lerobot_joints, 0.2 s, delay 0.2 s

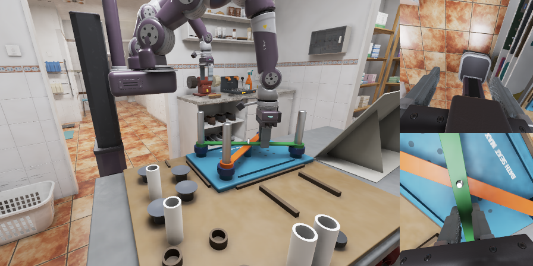R joints 37 51 19 97 0 12 -8, 361 -415 936, 0 0 -100, 49 87 0, 23. L joints -1 22 15 105 0 38 1, 439 180 1137, 0 0 -100, 0 -100 0, 94. Torso joints 874. Base. Camera -108 -884 1192, 40 86 -32, 90 -43 -2
{"right_j1.pos": 37.0, "right_j2.pos": 51.0, "right_j3.pos": 19.4, "right_j4.pos": 97.4, "right_j5.pos": 0.3, "right_j6.pos": 12.3, "right_j7.pos": -7.9, "right_grip.pos": 25, "left_j1.pos": -1.2, "left_j2.pos": 21.5, "left_j3.pos": 15.3, "left_j4.pos": 104.7, "left_j5.pos": 0.0, "left_j6.pos": 38.5, "left_j7.pos": 1.2, "left_grip.pos": 100, "t1.pos": 874.1, "forward.pos": 0.0, "left.pos": 0.0, "turn_left.pos": 0.0}

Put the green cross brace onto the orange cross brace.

{"right_j1.pos": 37.0, "right_j2.pos": 51.1, "right_j3.pos": 19.5, "right_j4.pos": 97.3, "right_j5.pos": 0.4, "right_j6.pos": 12.1, "right_j7.pos": -7.9, "right_grip.pos": 43, "left_j1.pos": -1.2, "left_j2.pos": 21.6, "left_j3.pos": 15.3, "left_j4.pos": 104.6, "left_j5.pos": 0.0, "left_j6.pos": 38.5, "left_j7.pos": 1.2, "left_grip.pos": 100, "t1.pos": 874.1, "forward.pos": -0.1, "left.pos": 0.0, "turn_left.pos": 0.0}
